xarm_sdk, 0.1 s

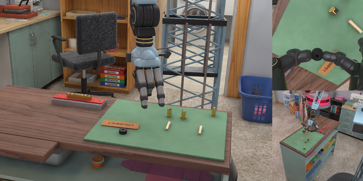R 635 -214 895, 2 1 -100, 92 40 3, 20, tips 0 -24 157, 30 98 175, 0 20 159, -30 95 176. Camera 1850 -148 1359, -93 -7 -35, -9 100 3
arm.set_servo_cartesian([635.1, -214.2, 894.9, 178.5, -0.2, 113.6])
arm.set_gripper_position(111)
arm.move_thumb(0.0, -23.6, 157.4)
arm.move_index(30.3, 97.7, 175.4)
arm.move_middle(0.0, 19.7, 159.4)
arm.move_ring(-30.3, 94.5, 176.1)

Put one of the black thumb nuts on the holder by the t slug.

arm.set_servo_cartesian([613.3, -273.8, 894.7, 178.5, -0.2, 119.6])
arm.set_gripper_position(30)
arm.move_thumb(0.0, -18.0, 155.1)
arm.move_index(30.3, 97.3, 175.6)
arm.move_middle(0.0, 10.8, 155.2)
arm.move_ring(-30.3, 94.2, 176.3)
